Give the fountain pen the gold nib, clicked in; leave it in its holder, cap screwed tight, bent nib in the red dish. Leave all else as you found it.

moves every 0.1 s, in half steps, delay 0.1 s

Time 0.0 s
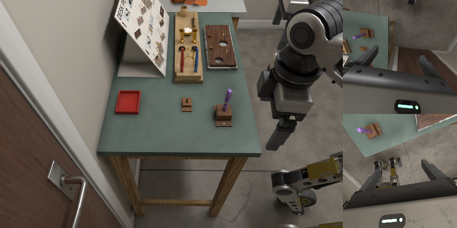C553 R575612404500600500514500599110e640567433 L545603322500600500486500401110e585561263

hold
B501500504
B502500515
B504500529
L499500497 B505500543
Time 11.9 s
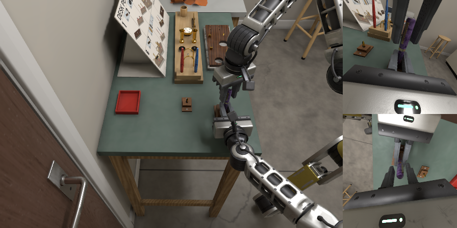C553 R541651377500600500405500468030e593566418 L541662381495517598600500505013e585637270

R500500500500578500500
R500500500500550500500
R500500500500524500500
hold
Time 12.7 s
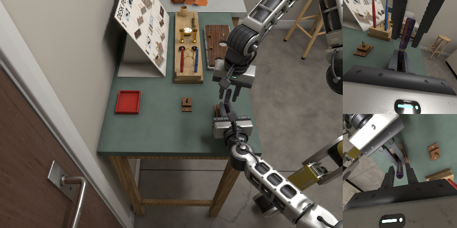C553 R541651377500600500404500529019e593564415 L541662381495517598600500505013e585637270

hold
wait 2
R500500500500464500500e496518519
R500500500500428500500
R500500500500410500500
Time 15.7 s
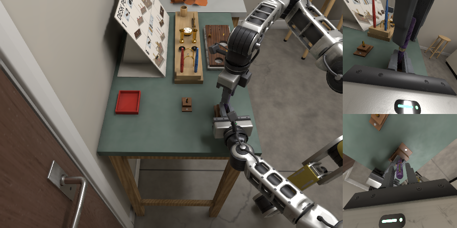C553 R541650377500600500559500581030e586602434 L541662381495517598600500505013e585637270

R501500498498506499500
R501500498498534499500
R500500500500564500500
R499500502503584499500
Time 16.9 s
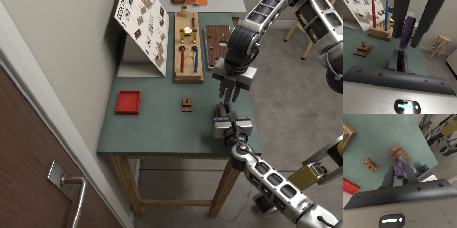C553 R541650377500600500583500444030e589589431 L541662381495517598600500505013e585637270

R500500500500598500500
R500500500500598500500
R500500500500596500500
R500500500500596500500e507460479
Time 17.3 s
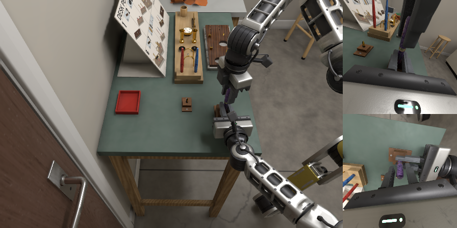C553 R541650377500600500523500403030e590582429 L541662381495517598600500505013e585637270

R500500500500594500500
R498498499500572500500
R500500500500544500500
R500500500500522500500
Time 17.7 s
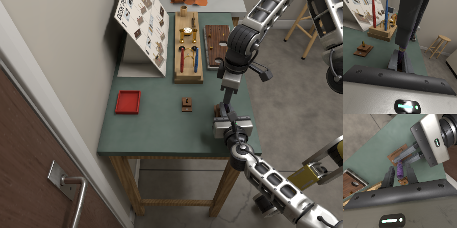C553 R541650377500600500459500409030e592575424 L541662381495517598600500505013e585637270

hold
hold
R500500500500498500470
hold
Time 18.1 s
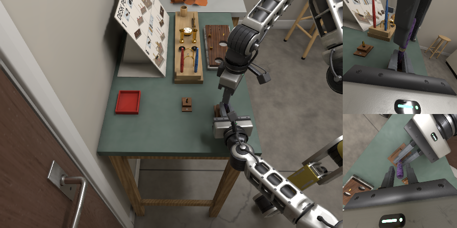C553 R541650377500600500450500413030e592573424 L541662381495517598600500505013e585637270

hold
hold
R500500500500494500500
R500500500500466500500
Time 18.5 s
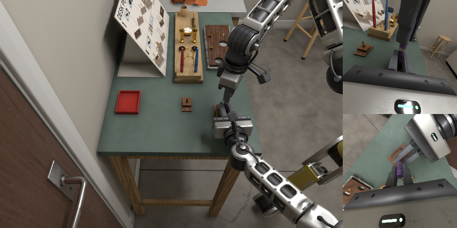C553 R541650377500600500451500413015e592574424 L541662381495517598600500505013e585637270

R500500500500434500500
R500500500500412500500
R500500500500402500500
R500500500500400500500
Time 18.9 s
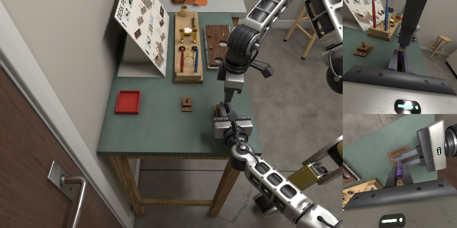C553 R541650377500600500492500400015e591578427 L541662381495517598600500505013e585637270

R500500500500398500500
R500500500498398499500
R500500500498398499500
R500500500500398500500
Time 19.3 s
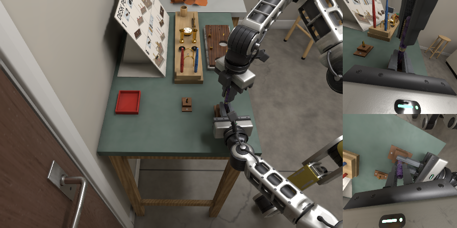C553 R541650377500600500564500423015e589587430 L541662381495517598600500505013e585637270

R501500498500398500500
R501500498498398499500
R500500500498398499500
R500500500498398499500
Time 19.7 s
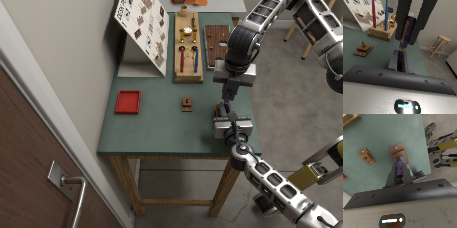C553 R541650377500600500599500489015e588594432 L541662381495517598600500505013e585637270

R501500498500398500500
R501500498500398500500e495518502
R501500498498398499500
R500500500498398499500e501508503
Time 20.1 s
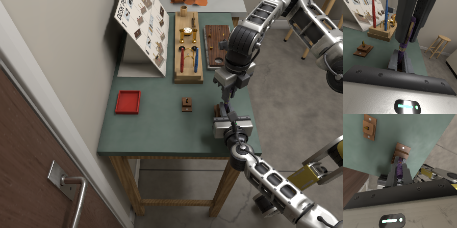C553 R541650377499600500579500562015e586600433 L541662381495517598600500505013e585637270

R500500500498398499500e501494498
R501500498501398498500
R501500498500396500500e498502499
R502500501498396499500e501496498
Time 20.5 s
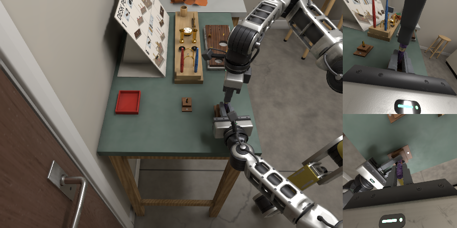C553 R541650377500600500513500599015e586601433 L541662381495517598600500505013e585637270

R502500501500402500500
R500500500500426500500
R500500500501454498500
R500494500501478498500
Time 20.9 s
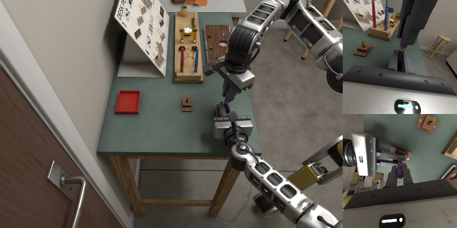C553 R541650377500600500447500585015e586603434 L541662381495517598600500505013e585637270

R500488500
R500490500
hold
R500500500
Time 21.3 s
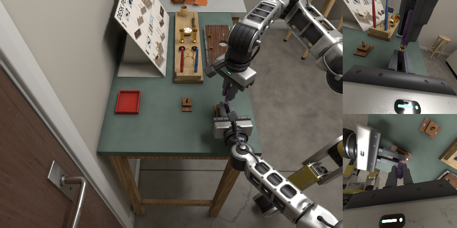C553 R541648377500600500439500579015e585602433 L541662381495517598600500505013e585637270

hold
hold
R500484500
R500466500
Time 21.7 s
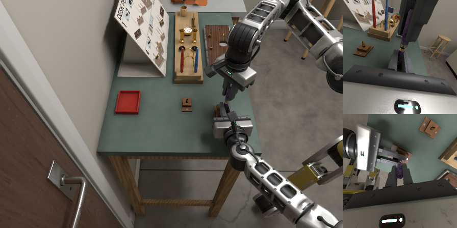C553 R541648377500600500439500579015e585602433 L541662381495517598600500505013e585637270

R500448500
R502440501
R513448510500508500500
R525466521500516500500e525506512
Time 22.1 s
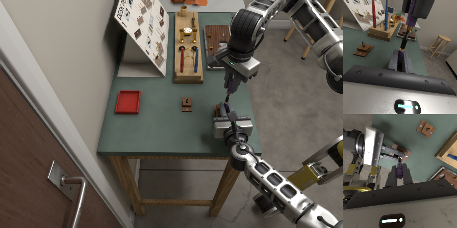C553 R541638378500600500439500579015e587595432 L541662381495517598600500505013e585637270

R533492527500518500500e540506515
R535510528500518500500e554492514
R535518528500516500500
R538532530500520500500
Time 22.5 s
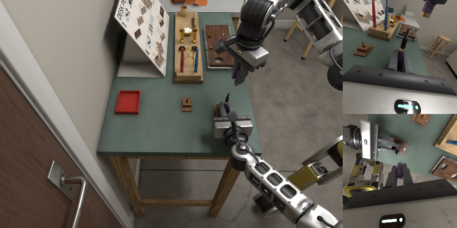C553 R547635383500600500450500586015e595595435 L541662381495517598600500505013e585637270

R542552535501526498500
R539570533501530498500
R530582524500532500500
R517584514500524500500
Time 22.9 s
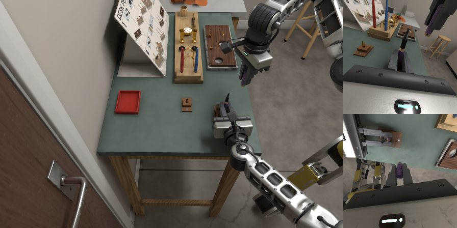C553 R556646390500600500467500594015e611590436 L541662381495517598600500505013e585637270

R506580506500512500500
R502572501
R500562500
R500546500
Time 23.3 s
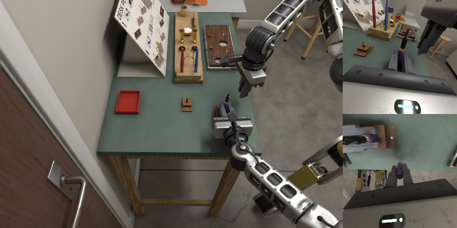C553 R558663392500600500478500598015e612589436 L541662381495517598600500505013e585637270

R500528500
R500514500
R498506499
R500502500500500500525
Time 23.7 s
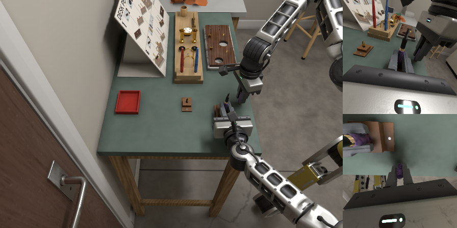C553 R558671392500600500478500597015e609590436 L541662381495517598600500505013e585637270

hold
hold
hold
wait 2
R500486500
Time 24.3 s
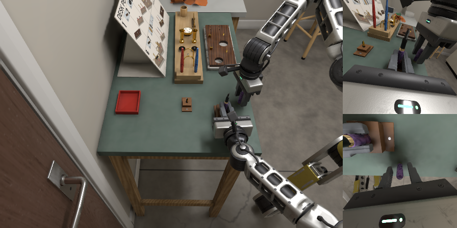C553 R558671392500600500478500597040e609590436 L541662381495517598600500505013e585637270

R500468500
R498448499
R498434499500500500495
R494424494500508500500
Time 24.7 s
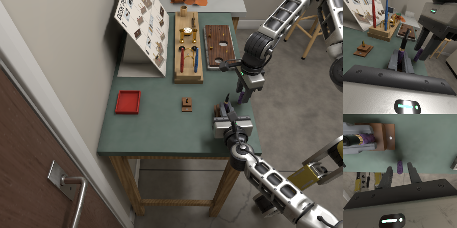C553 R558664392500600500478500597040e611589436 L541662381495517598600500505013e585637270

R486418488500516500493
R471420477500518500500
R460430469501518498495
R456452464501516498500
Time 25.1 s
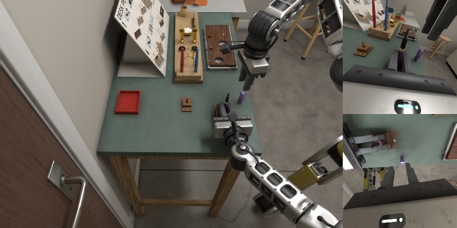C553 R555647389499600500487500599032e610589436 L541662381495517598600500505013e585637270

R454470463500514500500e416534494
R456484464500514500500e423528489
R460504469498514499500
R467524473497512501500
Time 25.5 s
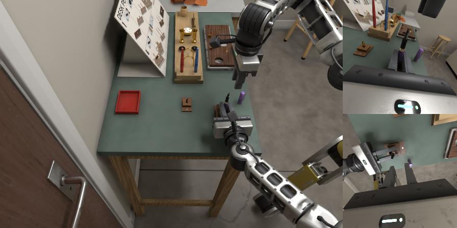C553 R545639381500600501498499600027e592595434 L541662381495517598600500505013e585637270

R480540482499506502497
R494544494
R498536499
R500522500e497524505
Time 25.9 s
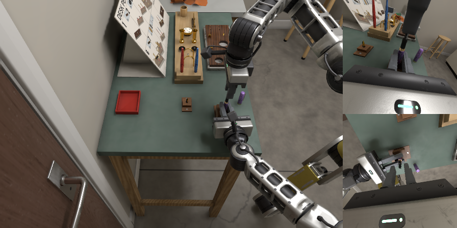C553 R541646377500600500503500600024e587597433 L541662381495517598600500505013e585637270

R500510500
R500504500
hold
hold
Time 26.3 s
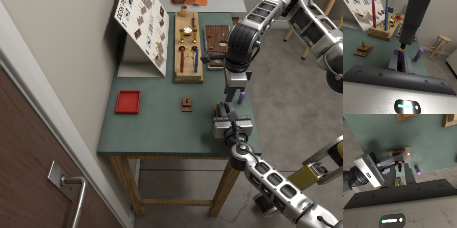C553 R541649377500600500503500600024e586600433 L541662381495517598600500505013e585637270

R500500500500500500476
hold
hold
hold
